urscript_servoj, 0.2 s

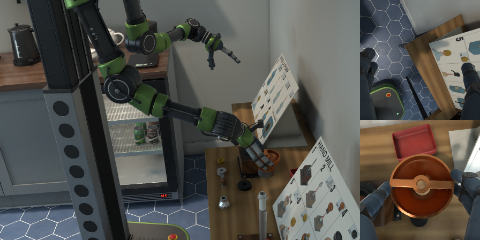R joints -1 9 62 58 -57 39, 610 -116 138, 61 11 -79, 18 -98 0, 86, tips 0 -50 145, 12 53 147, -12 52 147. L joints 64 -1 91 59 -73 79, 393 570 228, 38 18 -91, 88 -37 30, 126, tips 0 75 145, 12 -74 147, -12 -74 147. Torso joints 843. Base. Camera 669 -1432 974, -23 86 -45, 97 20 -10
servoj([-0.0221, 0.1507, 1.0907, 1.0084, -0.9996, 0.6889]) # right
rq_move(82) # right
set_thumb([0.000, -0.050, 0.145]) # right
set_index([0.012, 0.053, 0.147]) # right
set_middle([-0.012, 0.052, 0.147]) # right
servoj([1.1155, -0.0218, 1.5857, 1.0222, -1.2705, 1.3827]) # left
rq_move(0) # left
set_thumb([0.000, 0.075, 0.145]) # left
set_index([0.012, -0.074, 0.147]) # left
set_middle([-0.012, -0.074, 0.147]) # left
set_torso([0.843])
set_base([0.000, 0.000, 0.0000])

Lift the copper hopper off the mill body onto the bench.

servoj([0.0218, 0.2783, 0.7314, 1.1532, -0.8972, 0.4338]) # right
rq_move(112) # right
set_thumb([0.000, -0.026, 0.143]) # right
set_index([0.012, 0.032, 0.147]) # right
set_middle([-0.012, 0.034, 0.147]) # right
servoj([1.1163, -0.0217, 1.5849, 1.0225, -1.2707, 1.3817]) # left
set_base([0.000, 0.000, -0.0001])
